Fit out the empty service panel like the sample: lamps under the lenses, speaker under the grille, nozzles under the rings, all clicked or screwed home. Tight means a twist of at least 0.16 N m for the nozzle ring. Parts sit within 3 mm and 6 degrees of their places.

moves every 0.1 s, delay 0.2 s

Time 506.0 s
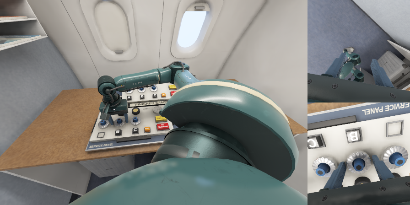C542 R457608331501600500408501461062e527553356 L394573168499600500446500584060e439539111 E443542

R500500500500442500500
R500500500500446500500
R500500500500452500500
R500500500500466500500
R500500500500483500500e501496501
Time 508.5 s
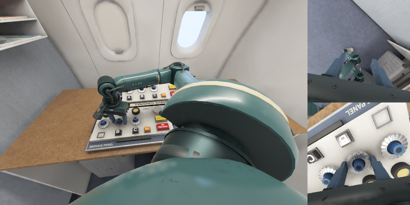C542 R457608331501600500406501534053e527554356 L394573168499600500446500584060e439539111 E443542

R500500500500559500500
R500500500500559500500e500500500
R500500500500558500500
R500500500500558500500
R500500500500559500500
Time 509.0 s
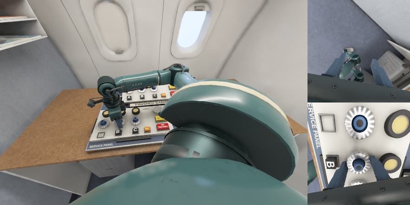C542 R457608331501600500484500599053e527555356 L394573168499600500446500584060e439539111 E443542

R500500500500559500500
R500500500500558500500
R500500500500558500500
R500500500500558500500e500500500
R500500500500559500500
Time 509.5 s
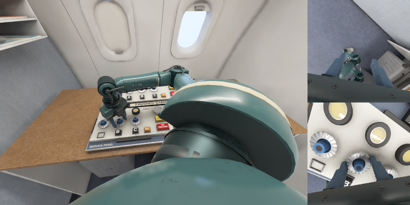C542 R457608332501600500578499562053e527558356 L394573168499600500446500584060e439539111 E443542

R500500500500559500500
R500500500500558500500
R500500500500558500500
R500500500500555500500
R500500500500548500500
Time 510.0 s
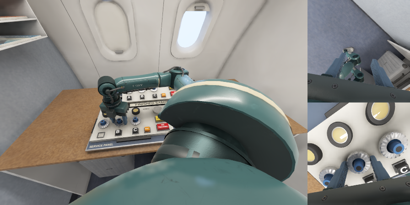C542 R457609332501600500593499462053e527559355 L394573168499600500446500584060e439539111 E443542

R500500500500534500500
R500500500500517500500
hold
hold
R500500500500500500510
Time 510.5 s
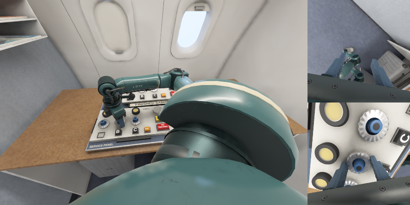C542 R457609332501600500563499422053e527560355 L394573168499600500446500584060e439539111 E443542

R500500500500500500509
hold
hold
R500500500500497500500
R500500500500483500500
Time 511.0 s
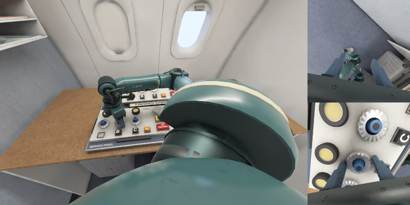C542 R457609332501600500563499422062e527560355 L394573168499600500446500584060e439539111 E443542

R500500500501467500500e501494502
R500500500501453500500
R500499499500445500500
R500500499500441500500
R500500500500441500500
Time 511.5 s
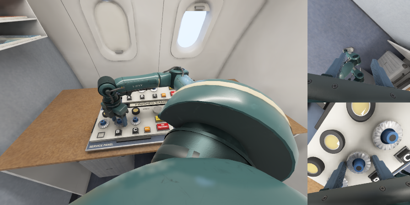C542 R457608331501600500597499474062e527558355 L394573168499600500446500584060e439539111 E443542

R500500501500441500500
R500500500500442500500
R500500500500448500500
R500500500500457500500
R500500501500475500500
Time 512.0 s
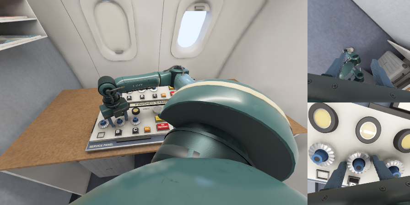C542 R457608331501600500572500570062e527557356 L394573168499600500446500584060e439539111 E443542

R500500500500491500500
hold
hold
R500500500500500500460
R500500500500500500460
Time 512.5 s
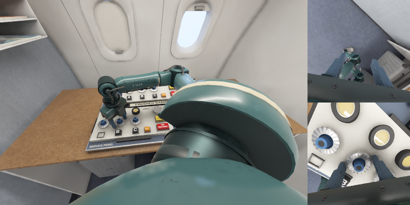C542 R457608331501600500554500584062e527557356 L394573168499600500446500584060e439539111 E443542

R500500500500500500460
R500500500500500500490
R500500500500508500490
R500500500500521500490e499498500
R500500500500535500500
